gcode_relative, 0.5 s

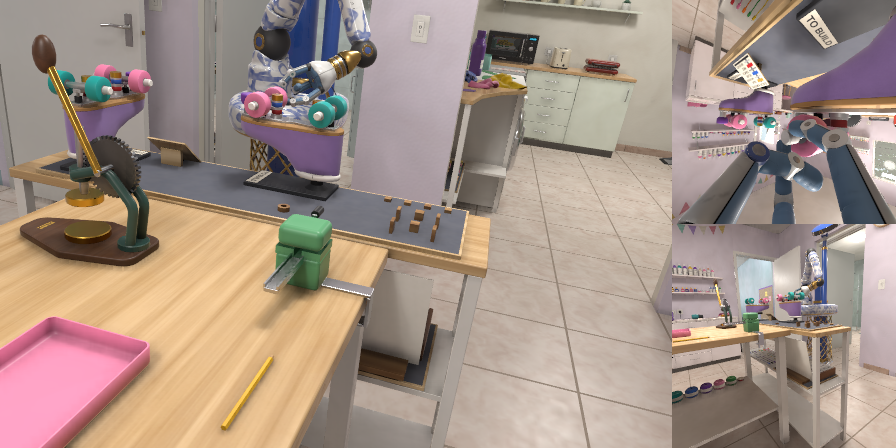R 341 154 997, 60 -65 -46, 80 46 39, 24, tips 0 29 102, 14 7 148, -14 7 148. Base. Camera 1672 651 1246, -90 -22 -39, -27 96 10

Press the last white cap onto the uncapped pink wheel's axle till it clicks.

G91 G1 X6.5 Y-0.2 Z-0.1 A0.0 B0.0 C0.0 S8.8
